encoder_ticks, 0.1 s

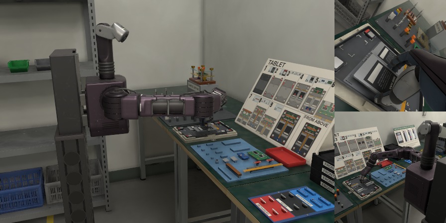R joints 88 16 -95 78 114 -55 -42, 504 87 40, 0 0 -100, -8 100 0, 54, tips 13 6 105, 20 72 106, 5 72 105, -8 34 48, -18 34 43. Torso joints 529. Base. Camera -13 -1329 565, 22 93 -28, 97 -23 -2
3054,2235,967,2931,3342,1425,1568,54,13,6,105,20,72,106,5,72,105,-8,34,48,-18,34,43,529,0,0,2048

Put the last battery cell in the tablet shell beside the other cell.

3047,2230,965,2935,3334,1435,1574,39,13,14,105,20,69,106,5,67,105,-8,35,48,-18,34,43,530,0,0,2048
